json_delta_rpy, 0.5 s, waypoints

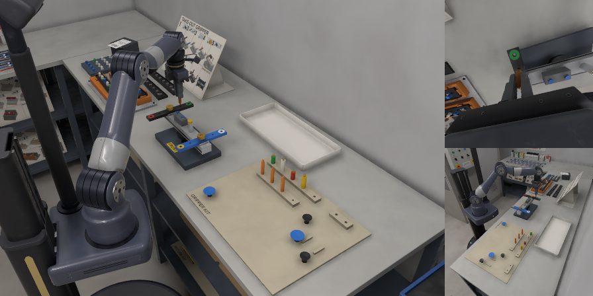R 401 500 169, 0 0 -100, 26 -97 0, 11. Camera 144 -961 972, 23 77 -59, 95 -30 -3

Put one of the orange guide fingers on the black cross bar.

{"arm": {"position": {"x": 0.8, "y": -0.1, "z": -7.9}, "grip": 0.00}}
